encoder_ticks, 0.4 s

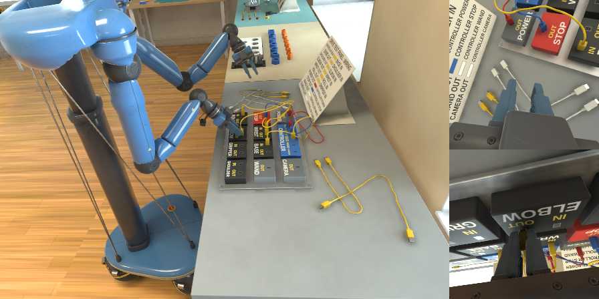R joints -31 -8 129 -32 -92 42, 452 -125 63, 63 -24 -74, 35 94 -1, 12. L joints 5 32 101 37 -112 -89, 617 140 181, 28 -54 -80, -91 12 -40, 25. Torso joints 617. Base. Camera 153 -1199 807, 17 78 -60, 96 -27 -9
1690,1951,3518,1683,1007,2527,12,2107,2407,3195,2468,775,1039,25,617,0,0,2048

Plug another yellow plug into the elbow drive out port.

1718,1962,3507,1732,989,2507,0,2106,2410,3192,2468,775,1039,25,616,0,0,2048
